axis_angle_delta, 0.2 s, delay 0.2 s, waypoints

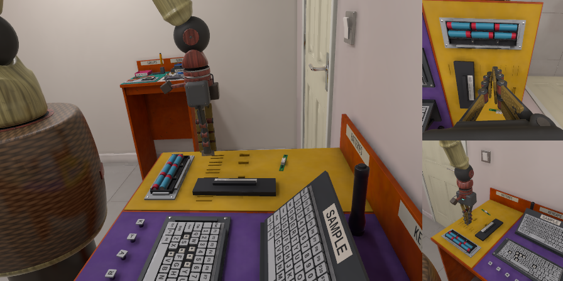R 490 -109 72, 2 0 -100, 34 94 1, 1. Camera 346 -828 394, 20 90 -39, 96 -25 -11

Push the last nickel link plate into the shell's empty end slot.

position: -9.5 -4.4 -0.1; rotation: -0.09 0.13 -0.99 2.9; gripper: 0.0
